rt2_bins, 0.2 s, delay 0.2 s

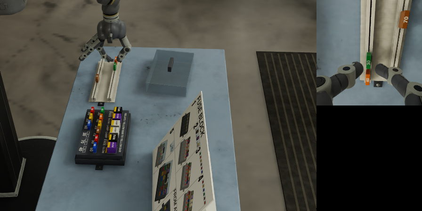R 455 28 926, 0 0 -100, -100 9 0, 20, tips 0 -23 176, 30 124 157, 0 20 178, -30 125 157. Camera 574 -1607 2027, 3 77 -64, 100 -4 0

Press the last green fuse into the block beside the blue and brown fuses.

0 128 128 121 128 128 128 221 128 128 128 128 128 128 128 128 128 128 128 128
